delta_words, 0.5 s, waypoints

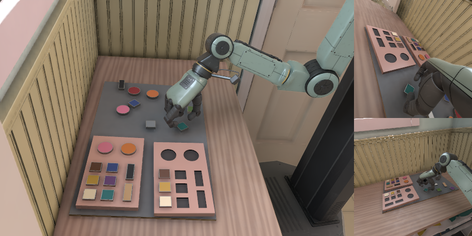R 77 672 754, 0 100 0, -80 0 -60, 24, tips 23 26 129, 22 86 130, 8 53 89, -13 48 80. Camera 706, 6 65 75, 100 -9 0

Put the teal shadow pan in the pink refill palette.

R right 1 down 27 near 1 tipaway 0 close 7t500505500i501495500m500500500r500500500
